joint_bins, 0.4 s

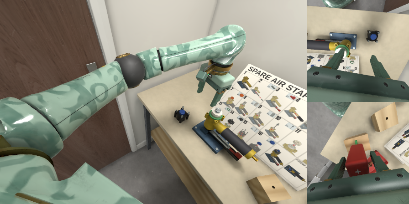R joints 104 91 -103 133 -126 105 -105, 314 -383 183, -1 0 -100, 91 40 -1, 66. L joints 85 7 -69 66 118 -128 63, 553 33 211, 0 0 -100, 62 79 0, 72. Torso joints 354. Base. Camera 130 39 570, 60 33 -73, 49 -87 0

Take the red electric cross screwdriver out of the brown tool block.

119 127 121 127 125 112 136 154 97 150 137 135 90 151 113 168 128 128 128 128
